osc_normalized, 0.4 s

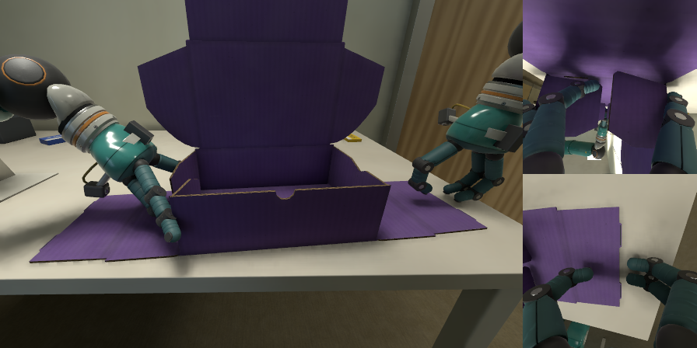R 517 -297 13, 9 21 -97, 11 -97 -20, 42, tips 0 -30 129, 12 29 130, -12 29 130. L 482 98 24, 5 -73 -68, 99 10 -4, 126, tips 0 88 139, 12 -22 145, -12 -108 124. Base. Head 0 24. Camera 192 0 198, 91 0 -41, 0 -100 0

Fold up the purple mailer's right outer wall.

[-0.002, 0.057, -0.072, 0.000, 0.000, 0.000, 0.32, 0.000, 0.000, 0.000, 0.000, 0.000, 0.000, 0.000, 0.003, 0.006, 0.000, 0.000, 0.000, 0.000, 0.000, 0.000, -0.93, 0.000, 0.000, 0.000, 0.000, 0.000, 0.000, 0.000, 0.000, 0.000, 0.000, 0.000, 0.000, 0.000, 0.000]
